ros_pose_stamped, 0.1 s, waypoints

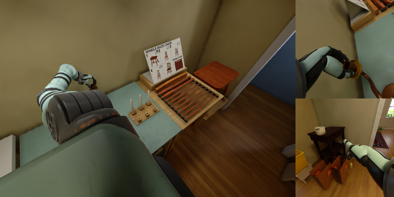R 277 -707 338, 74 6 -67, 8 -100 0, 0, tips 54 81 67, 19 68 88, 4 70 94. L 64 800 202, -2 -1 -100, -87 -48 2, 30, tips 15 -18 105, 20 -61 105, 5 -59 105. Base. Head 54 50. Camera 37 63 785, 37 52 -77, 81 -59 0
right_pose: {position: {x: 0.2767, y: -0.7066, z: 0.3375}, orientation: {x: -0.912, y: -0.038, z: -0.409, w: 0.017}}
right_gripper: {position: 0.0000}
right_thumb: {thumb_x: 0.0544, thumb_y: 0.0805, thumb_z: 0.0673}
right_index: {index_x: 0.0190, index_y: 0.0679, index_z: 0.0881}
right_middle: {middle_x: 0.0042, middle_y: 0.0704, middle_z: 0.0937}
left_pose: {position: {x: 0.0642, y: 0.7997, z: 0.2016}, orientation: {x: 0.861, y: -0.508, z: -0.005, w: 0.011}}
left_gripper: {position: 0.0296}
left_thumb: {thumb_x: 0.0148, thumb_y: -0.0179, thumb_z: 0.1050}
left_index: {index_x: 0.0202, index_y: -0.0610, index_z: 0.1054}
left_middle: {middle_x: 0.0050, middle_y: -0.0591, middle_z: 0.1049}
base: {forward: 0.0000, left: 0.0000, turn_left: 0.000}
head: {pan: 0.943, tilt: 0.873}

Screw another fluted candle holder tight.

right_pose: {position: {x: 0.2772, y: -0.7063, z: 0.3376}, orientation: {x: -0.912, y: -0.035, z: -0.407, w: 0.017}}
right_thumb: {thumb_x: 0.0540, thumb_y: 0.0808, thumb_z: 0.0671}
right_index: {index_x: 0.0191, index_y: 0.0670, index_z: 0.0877}
right_middle: {middle_x: 0.0043, middle_y: 0.0701, middle_z: 0.0938}
left_pose: {position: {x: 0.0644, y: 0.7997, z: 0.2011}, orientation: {x: 0.865, y: -0.501, z: -0.006, w: 0.013}}
left_gripper: {position: 0.0360}
left_thumb: {thumb_x: 0.0127, thumb_y: -0.0149, thumb_z: 0.1040}
left_index: {index_x: 0.0202, index_y: -0.0640, index_z: 0.1053}
left_middle: {middle_x: 0.0050, middle_y: -0.0622, middle_z: 0.1049}
base: {forward: 0.0001, left: 0.0001, turn_left: 0.000}
head: {pan: 0.942, tilt: 0.873}
